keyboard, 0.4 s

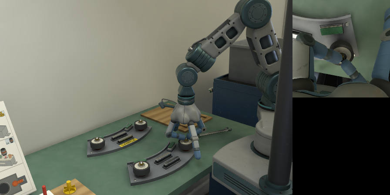R 126 541 1007, 0 100 1, 97 0 26, 5, tips 0 -11 127, 111 0 148, 0 13 128, -112 0 148. Camera 582, -1 34 94, 100 4 0

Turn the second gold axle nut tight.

> z7 thumb 0 -3 1 index 8 0 -5 middle 0 2 0 ring -8 0 -6
